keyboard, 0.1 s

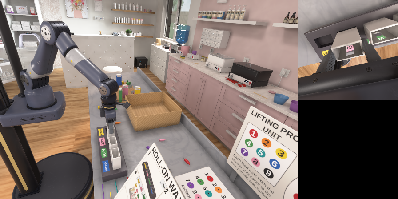R -165 518 641, -1 100 0, 34 1 -94, 57. Base. Camera 645, 3 47 88, 100 -7 0

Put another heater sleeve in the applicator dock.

> f2 x11
